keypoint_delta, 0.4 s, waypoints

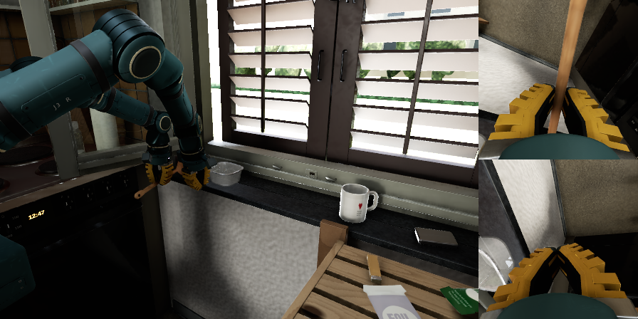R -130 380 871, 9 98 20, -60 21 -77, 0. L -269 396 940, -6 100 -1, -94 -6 33, 9. Camera 454, -1 33 94, 100 2 0

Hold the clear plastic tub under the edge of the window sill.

R520480560518493524482507476 L500499499505501498496500501
